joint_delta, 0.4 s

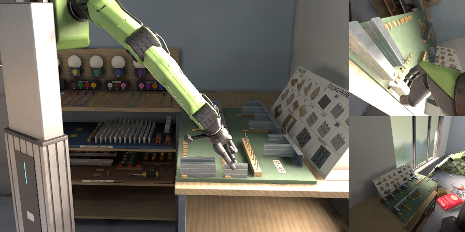R joints -47 65 57 24 18, 190 -688 60, 14 -55 -82, 86 48 -19, 31, tips 15 24 125, 24 70 126, 6 70 125, -10 40 66. Torso joints 888. Base. Camera -872 -1279 579, 75 60 -28, 62 -78 0

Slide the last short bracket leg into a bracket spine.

R503498498499496494t500505500i500495500m500496500r500500500 B500500500
